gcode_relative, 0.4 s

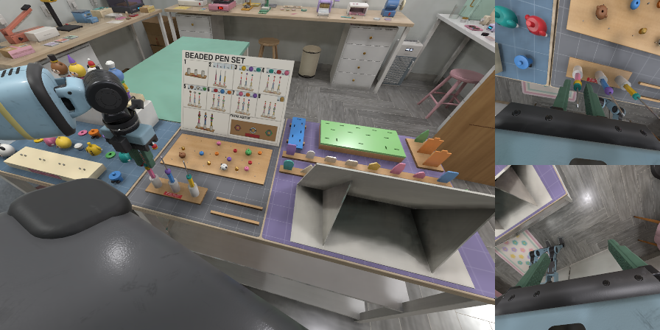R 390 -467 352, 0 0 -100, 0 -100 0, 110. L 365 477 110, -1 0 -100, 27 -96 0, 26. Base. Head 30 48. Camera 184 39 514, 58 33 -74, 50 -87 0

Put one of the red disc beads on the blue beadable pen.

T2 G91 G1 X36.5 Y-3.3 Z4.0
